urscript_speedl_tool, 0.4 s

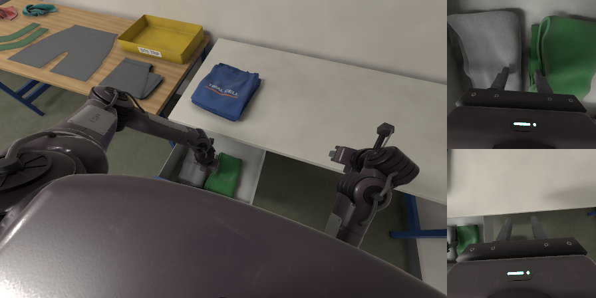R 387 509 242, 18 84 51, 94 0 -33, 40. L -80 811 328, -2 99 15, 94 7 -33, 55. Base. Head 20 62. Camera 1499, 0 88 47, 100 0 0

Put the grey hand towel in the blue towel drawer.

speedl(in_tool([0.000, 0.000, 0.000, 0.00, 0.00, 0.00]), a=5) # right
rq_move(162) # right
speedl(in_tool([0.021, 0.017, -0.151, -0.15, 0.00, -0.02]), a=5) # left
rq_move(185) # left
set_base([0.000, 0.000, 0.000])
set_head([0.00, 0.00])
